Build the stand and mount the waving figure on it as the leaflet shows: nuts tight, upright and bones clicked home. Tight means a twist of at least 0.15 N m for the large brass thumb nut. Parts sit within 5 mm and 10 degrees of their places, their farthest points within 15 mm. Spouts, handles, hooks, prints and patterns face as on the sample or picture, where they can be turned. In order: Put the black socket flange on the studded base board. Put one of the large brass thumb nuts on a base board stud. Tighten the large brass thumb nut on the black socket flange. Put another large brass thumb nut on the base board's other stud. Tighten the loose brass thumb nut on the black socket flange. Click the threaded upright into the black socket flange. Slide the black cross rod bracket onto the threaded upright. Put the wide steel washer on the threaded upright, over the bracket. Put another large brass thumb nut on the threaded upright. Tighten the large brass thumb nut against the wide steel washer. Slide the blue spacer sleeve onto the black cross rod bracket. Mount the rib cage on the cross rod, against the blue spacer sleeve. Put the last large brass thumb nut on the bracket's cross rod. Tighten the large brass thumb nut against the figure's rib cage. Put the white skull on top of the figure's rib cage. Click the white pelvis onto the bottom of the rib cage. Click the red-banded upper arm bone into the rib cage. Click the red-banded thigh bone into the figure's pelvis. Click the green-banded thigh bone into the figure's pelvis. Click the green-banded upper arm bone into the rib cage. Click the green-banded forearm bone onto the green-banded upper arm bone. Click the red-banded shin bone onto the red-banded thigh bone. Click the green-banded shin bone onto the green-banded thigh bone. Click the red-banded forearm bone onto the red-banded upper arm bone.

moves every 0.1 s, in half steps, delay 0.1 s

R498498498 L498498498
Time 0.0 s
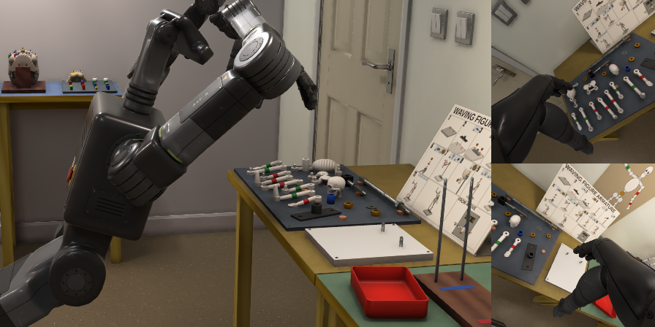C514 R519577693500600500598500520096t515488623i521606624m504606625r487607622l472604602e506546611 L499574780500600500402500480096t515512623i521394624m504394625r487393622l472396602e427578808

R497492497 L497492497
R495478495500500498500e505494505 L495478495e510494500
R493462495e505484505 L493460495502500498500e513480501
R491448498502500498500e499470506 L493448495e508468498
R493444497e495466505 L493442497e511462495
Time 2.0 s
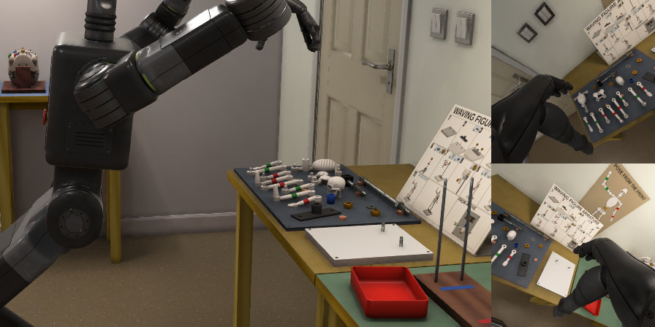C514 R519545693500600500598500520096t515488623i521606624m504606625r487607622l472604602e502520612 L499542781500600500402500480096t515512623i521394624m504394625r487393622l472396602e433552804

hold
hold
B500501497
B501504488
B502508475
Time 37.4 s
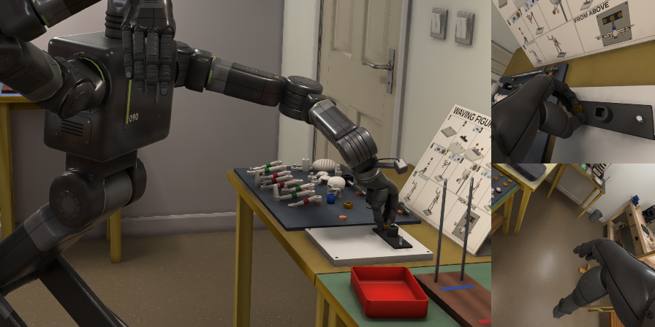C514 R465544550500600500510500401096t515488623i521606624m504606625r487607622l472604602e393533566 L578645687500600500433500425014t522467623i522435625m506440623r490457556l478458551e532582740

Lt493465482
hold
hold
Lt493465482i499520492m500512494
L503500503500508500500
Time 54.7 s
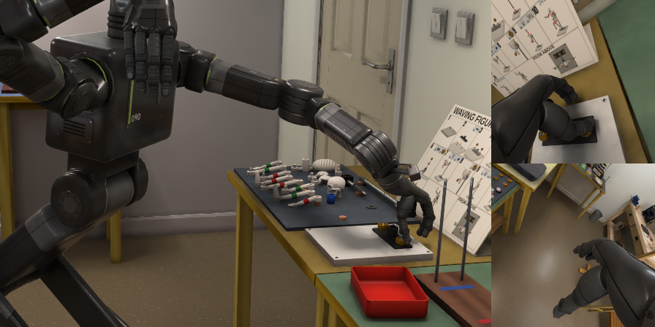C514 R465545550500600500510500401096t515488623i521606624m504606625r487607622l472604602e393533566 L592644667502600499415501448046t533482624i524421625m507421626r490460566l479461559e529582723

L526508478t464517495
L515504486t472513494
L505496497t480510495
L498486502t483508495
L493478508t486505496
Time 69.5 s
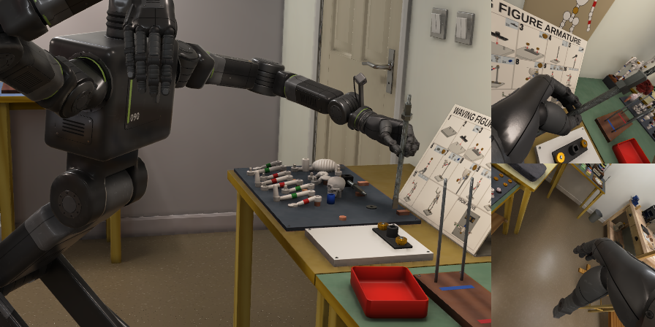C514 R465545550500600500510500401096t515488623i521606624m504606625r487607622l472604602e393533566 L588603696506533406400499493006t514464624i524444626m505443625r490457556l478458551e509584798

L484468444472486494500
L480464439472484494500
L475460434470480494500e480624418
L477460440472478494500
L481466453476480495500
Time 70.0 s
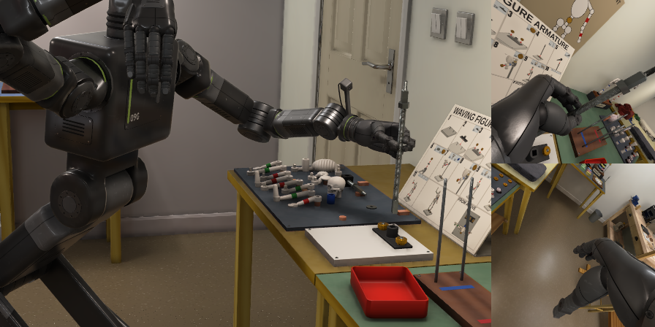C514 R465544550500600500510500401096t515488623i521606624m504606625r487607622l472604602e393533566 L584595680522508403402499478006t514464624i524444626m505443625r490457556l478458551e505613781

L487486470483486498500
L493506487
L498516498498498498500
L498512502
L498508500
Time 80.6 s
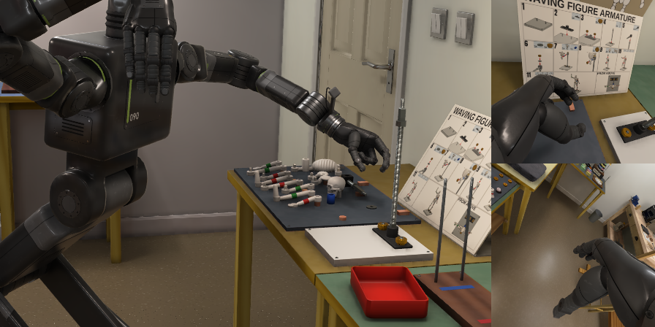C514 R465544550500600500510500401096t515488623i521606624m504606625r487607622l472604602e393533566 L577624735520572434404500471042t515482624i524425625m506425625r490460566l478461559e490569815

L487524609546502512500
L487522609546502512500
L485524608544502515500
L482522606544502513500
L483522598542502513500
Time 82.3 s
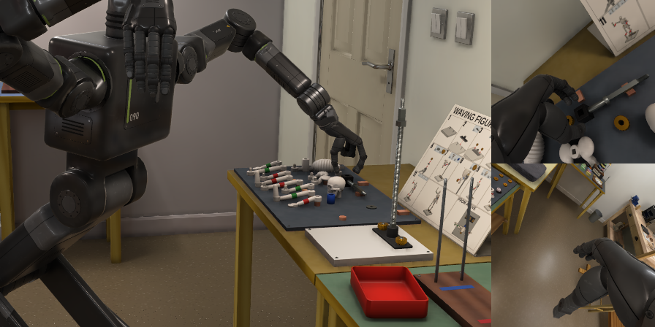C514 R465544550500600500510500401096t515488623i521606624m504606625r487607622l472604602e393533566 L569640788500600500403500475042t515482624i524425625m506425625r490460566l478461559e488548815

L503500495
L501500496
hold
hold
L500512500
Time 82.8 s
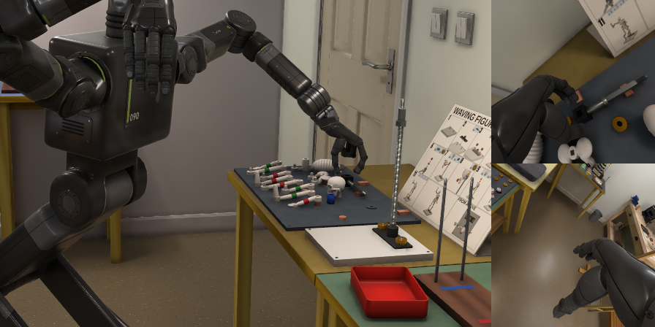C514 R465544550500600500510500401096t515488623i521606624m504606625r487607622l472604602e393533566 L570640787500600500403500475042t515482624i524425625m506425625r490460566l478461559e488549815

L500526502t500498500i500502500m500501500
L500532502t501495500m500502500r500500499
L500528502t500499500m500501500r500501500
L500516498r500500501
Lr500500501
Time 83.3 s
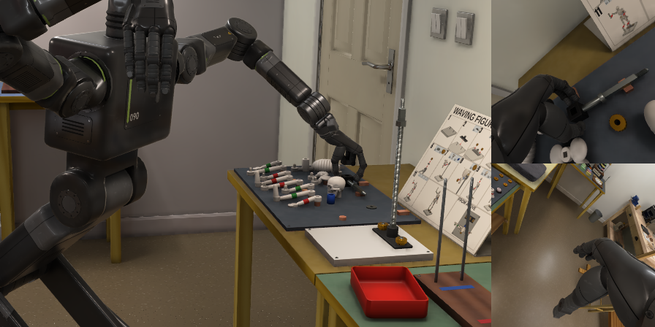C514 R465544550500600500510500401096t515488623i521606624m504606625r487607622l472604602e393533566 L570646787500600500403500475038t515480624i524427625m506426625r490460566l478461559e489555816

L500498498
Lt500498500i500502500m500503500
Lt500492500i500508500m500508500
Lt500489500i500511500m500512500
Lt500489500i500510500m500510500
Lt500497499i499500499m500500499r500500499
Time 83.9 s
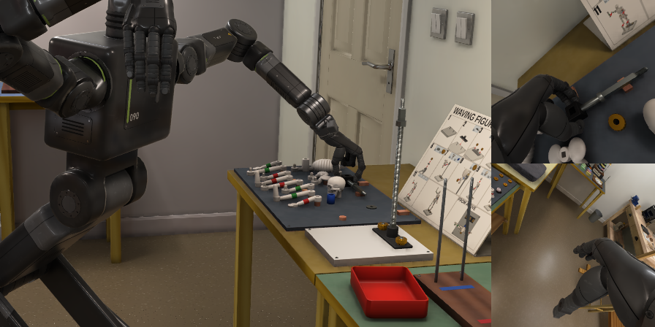C514 R465544550500600500510500401096t515488623i521606624m504606625r487607622l472604602e393533566 L570646787500600500403500475025t515474625i524434626m506434626r490460567l478461559e489555816

Lt501487496i499503498m500503497r500500497l501499498
Lt502478492i498507497m500508495
Lt502479493i498510497m500510496r500500497l501499497
Lt502478492i498513496m499513495r500500497
Lt502478493r500500497l500500498
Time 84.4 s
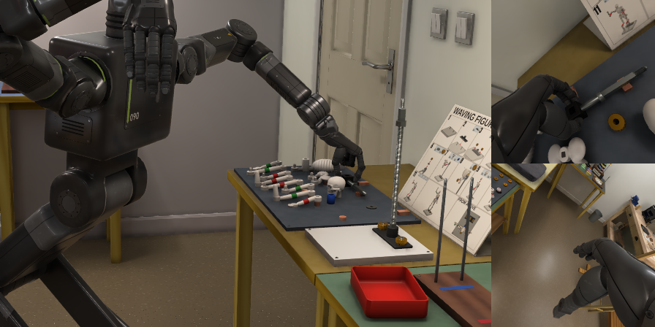C514 R465544550500600500510500401096t515488623i521606624m504606625r487607622l472604602e393533566 L570647787500600500403500475023t515471624i523433625m507434625r490460563l479460556e489556816

Lr500500497l500500498
Lr500500497l500500498
hold
L500494500t502477492i499512497m500512496r500499497l500499498
L500478500
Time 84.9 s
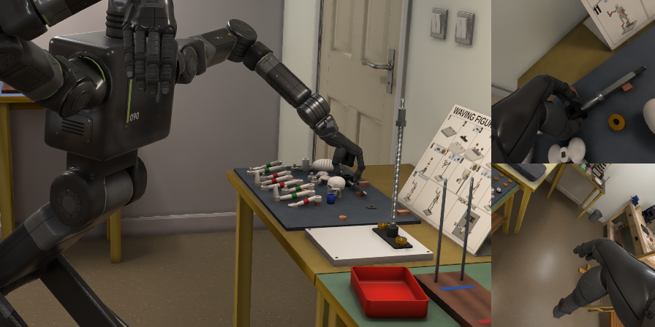C514 R465544550500600500510500401096t515488623i521606624m504606625r487607622l472604602e393533566 L570647787500600500403500475022t515472624i523434625m506434625r490460559l479460553e489555816

L501460496500502500500
L505442474500512500500r500499499l500499499
L510432451502524502500
L515424427502532502500
L516424417500536502500r499499499
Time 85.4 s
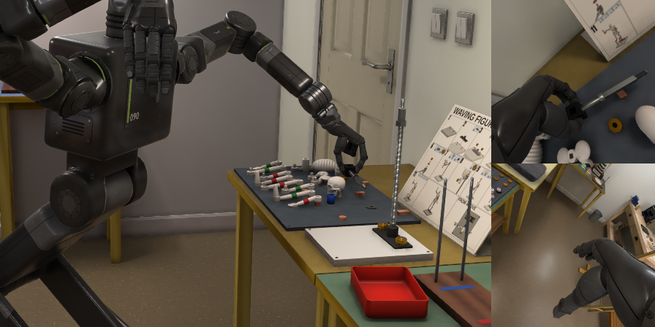C514 R465544550500600500510500401096t515488623i521606624m504606625r487607622l472604602e393533566 L571635781499600501401499486022t515472624i524434625m506434625r490459557l478458551e489549815

L512436426500530500500
L510452443500524500500
L508462451498520500500
L508462453498518500500e505612505
L507456449498520500500e512654491
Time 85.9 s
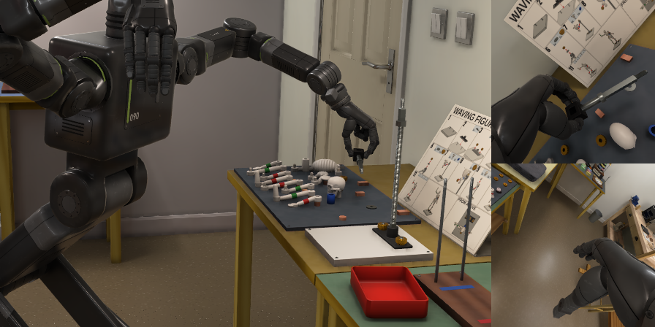C514 R465544550500600500510500401096t515488623i521606624m504606625r487607622l472604602e393533566 L574621764499600502401499510022t515472624i524434625m506434625r490458556l478458551e490562815

L510452443498522500500
L512446434500526500500
L510438422500530500500
L510426408498536498500
L511420401496538499500
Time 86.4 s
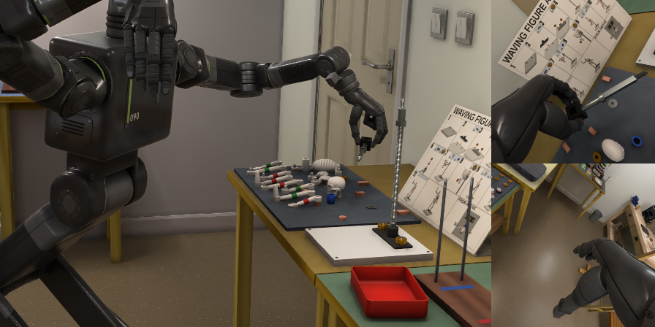C514 R465544550500600500510500401096t515488623i521606624m504606625r487607622l472604602e393533566 L576608747499600501405498533022t515472624i524434625m506434625r490458556l478458551e502586804

L511420401498538498500
L510418404498538498500
L510418404498538500500
L508420404498538500500
L507420402498538498500
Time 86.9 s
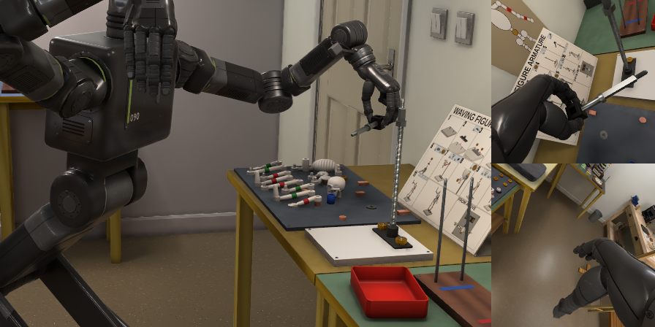C514 R465544550500600500510500401096t515488623i521606624m504606625r487607622l472604602e393533566 L579588722499600500422499563022t515472624i524434625m506434625r490458556l478458551e521585781

L508420404498538498500
L507420400498540498500
L505424403498538498500
L503428401500538498500
L504436405500538498500
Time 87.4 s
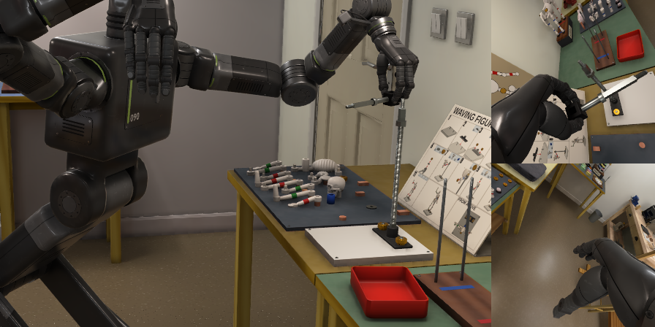C514 R465545550500600500510500401096t515488623i521606624m504606625r487607622l472604602e393533566 L581569696499600499449500586022t515472624i524434625m506434625r490458556l478458551e533571755

L503450411500536500500
L504464425500530500500
L503476438500526498500
L502496461500518498500
L500514484500510498500
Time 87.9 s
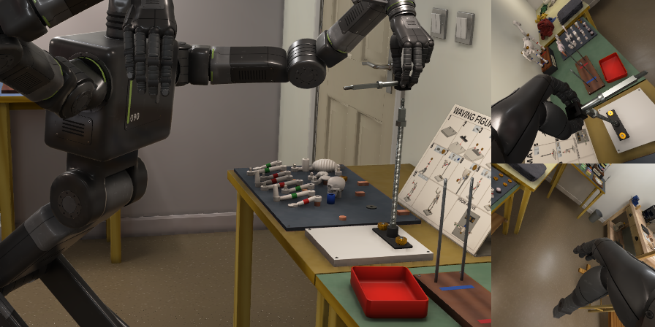C514 R465545550500600500510500401096t515488623i521606624m504606625r487607622l472604602e393533566 L582559675500600501475499597022t515472624i524434625m506434625r490458556l478458551e533559737

L500516498
hold
hold
hold
hold
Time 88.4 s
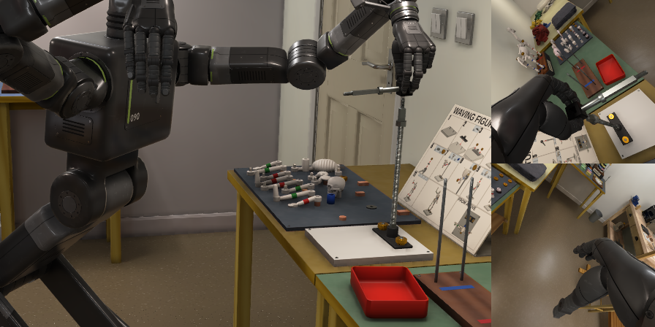C514 R465545550500600500510500401096t515488623i521606624m504606625r487607622l472604602e393533566 L582562674500600501478499598022t515472624i524434625m506434625r490458556l478458551e534561737

hold
L499498504
L497498507500500502500
L497496507
hold
hold
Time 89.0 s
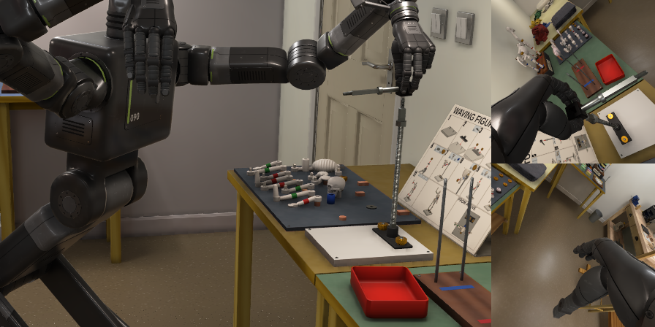C514 R465545550500600500510500401096t515488623i521606624m504606625r487607622l472604602e393533566 L582562674500600501478499597022t515472624i524434625m506434625r490458556l478458551e534560737

hold
L499500504497498505500
L499504506495496513500
L501508506495498513500
L501508504
L498508502498500502500
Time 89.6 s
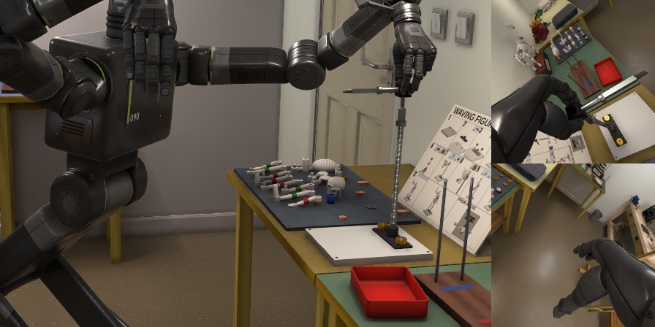C514 R465545550500600500510500401096t515488623i521606624m504606625r487607622l472604602e393533566 L582564674493600498476500597022t515472624i524434625m506434625r490458556l478458551e534561736

L497508503
L497508503
L498508502
L498508502
L498510502
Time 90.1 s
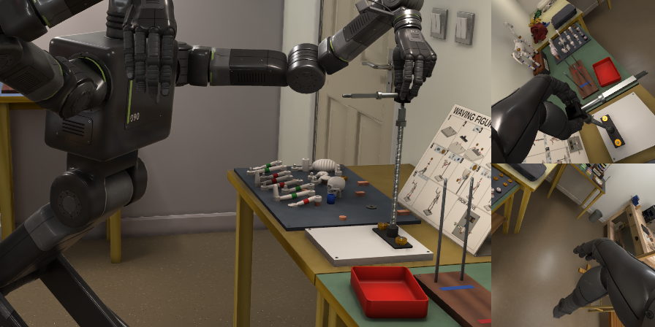C514 R465545550500600500510500401096t515488623i521606624m504606625r487607622l472604602e393533566 L582567674492600498476500597022t515472624i524434625m506434625r490458556l478458551e534564737

L499510504
L499508504
L498508502
L498508502
L498508502
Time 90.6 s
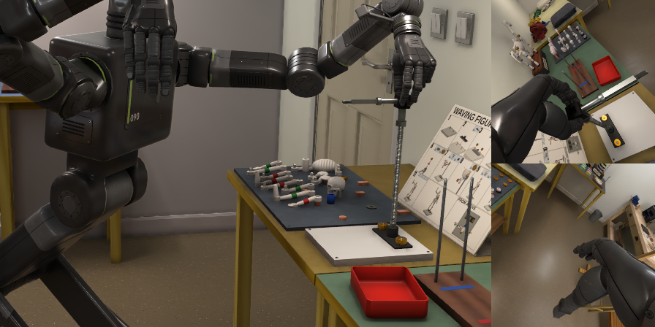C514 R465545550500600500510500401096t515488623i521606624m504606625r487607622l472604602e393533566 L582570674492600498476500597022t515472624i524434625m506434625r490458556l478458551e534566738

L498508502
L498508502
L498508502
L498508502
L498510502
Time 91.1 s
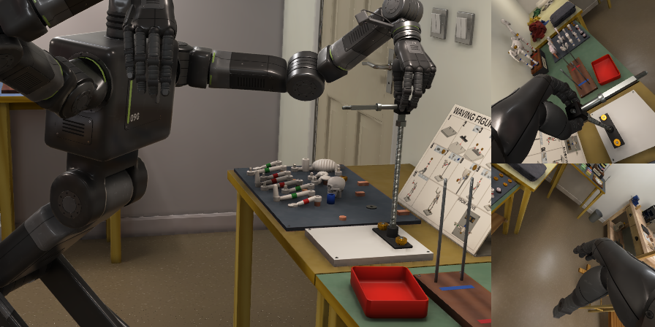C514 R465545550500600500510500401096t515488623i521606624m504606625r487607622l472604602e393533566 L582573674492600498476500597022t515472624i524434625m506434625r490458556l478458551e534569739

L498510502
L498508502
L498508502
L498508502
L498508502
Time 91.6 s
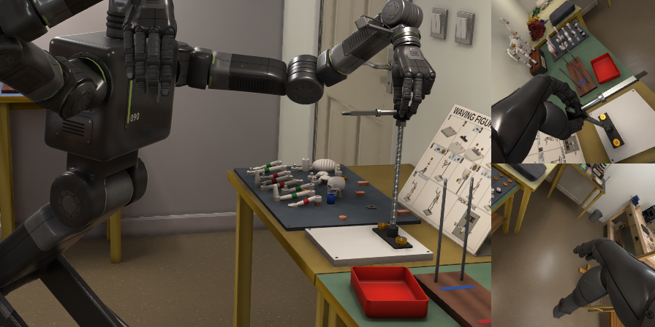C514 R465545550500600500510500401096t515488623i521606624m504606625r487607622l472604602e393533566 L582576674492600498476500597022t515472624i524434625m506434625r490458556l478458551e533571739

L498508502
L499510504
L498496502
hold
L498498502
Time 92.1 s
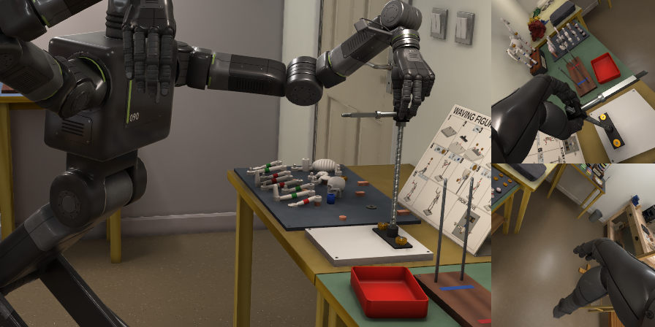C514 R465545550500600500510500401096t515488623i521606624m504606625r487607622l472604602e393533566 L582576674492600498476500597022t515472624i524434625m506434625r490458556l478458551e533571739

hold
hold
hold
Lt501480493i499512496m499511497r500499500
Lt501483496i499506499m499513494
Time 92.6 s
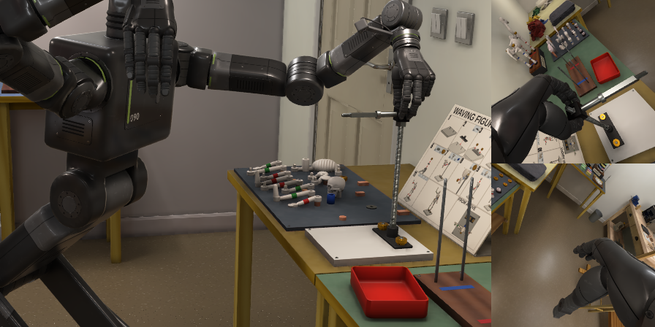C514 R465545550500600500510500401096t515488623i521606624m504606625r487607622l472604602e393533566 L582577674492600498476500597022t515472624i524434625m506434625r490458556l478458551e533571739

Lt500499501i498492502m499517486r500500501
L498500502t500522503i497476503m499523469r500502503l501501502
Lt499533500i494464499m499522456r500502506l501501503
Lt501533497m500516460r500501508l500501504
Lt501521496i495484496m501513471r500501506l501502506
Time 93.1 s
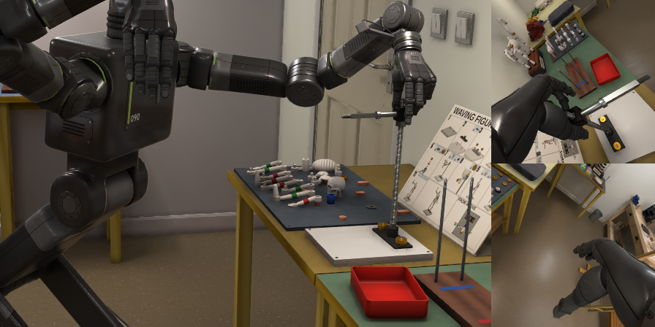C514 R465545548500600500510500400096t515488623i521606624m504606625r487607622l472604602e393533566 L582578672492600499477499597061t514503625i518401626m505452589r490460562l478459554e533571739

Lm501504489r500500504
Lm501501494
Ll500500501
L501498496t500498501i499502501
L500480500t500493501i499508501
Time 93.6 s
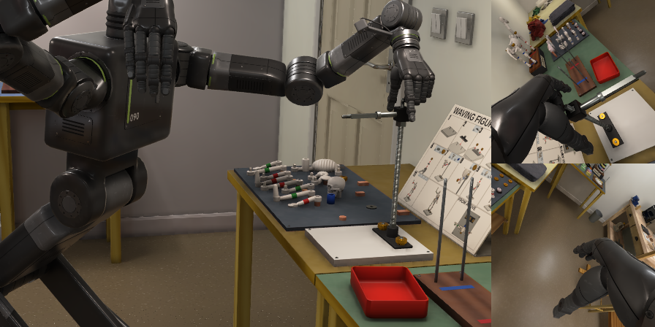C514 R465545550500600500510500401096t515488623i521606624m504606625r487607622l472604602e393533566 L582577674492600498476500597071t515512623i515397625m506456574r490460566l479461559e533571740

L501462506t500488501i500512501
L511458514498500498500t500487501i500512496
L527472521497500497500i500511491
L542516540i501511484
L547564557497502497500t500499497i501511486
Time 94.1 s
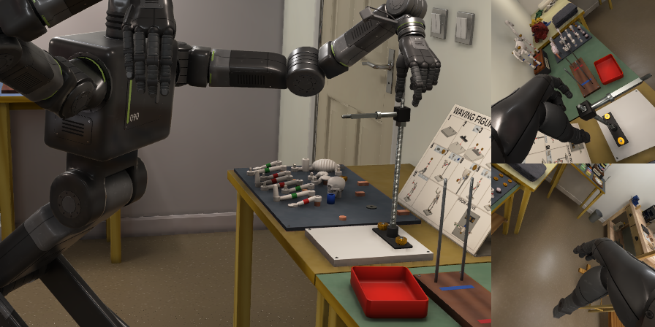C514 R465545550500600500510500401096t515488623i521606624m504606625r487607622l472604602e393533566 L587571678494600497476502597045t515497625i515418616m506456574r490460566l479461559e534565739

L537594576497506497500t500495493i501509492
L516598584500510498500t500490485i500503497
L499596588502512498500t500489484i500502500
L488596587502512498500t501490489i500501500
L482596586502514498500t500500503i501504500
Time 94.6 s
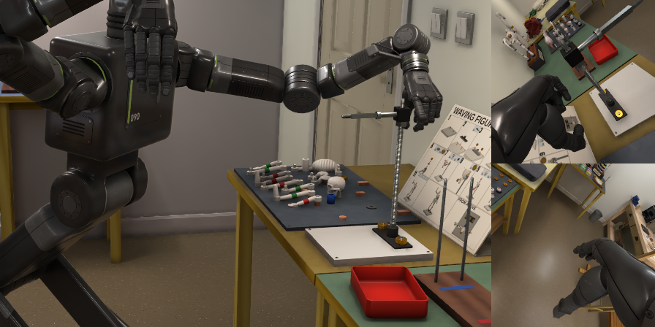C514 R465545550500600500510500401096t515488623i521606624m504606625r487607622l472604602e393533566 L592597699496600497485502599027t516483608i516426608m506456574r490460566l479461559e531582754

L478596585502514500500t500502500i500501500
L476594585502514500500t500499497i500499500
L476594585502512500500t500498495
L474594586502512498500t500497498i500499500e459538566
L473592582502512498500t500498499i500501499
